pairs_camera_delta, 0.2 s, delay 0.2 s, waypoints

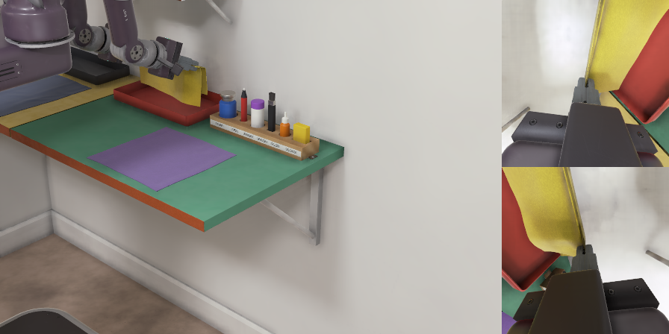R -155 -265 1956, 61 7 79, 28 -95 -13, 3. L -304 -322 2071, 60 6 80, -27 95 13, 3. Base. Camera 767, 0 -90 -44

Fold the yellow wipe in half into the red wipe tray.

R: position x=+33 y=+6 z=+44 rotation rx=-0.1 ry=+0.0 rz=+0.1 grip=+3 | L: position x=+32 y=+5 z=+44 rotation rx=-0.2 ry=+0.1 rz=+0.6 grip=+1 | base forward=+1 left=+0 turn_left=+0.0
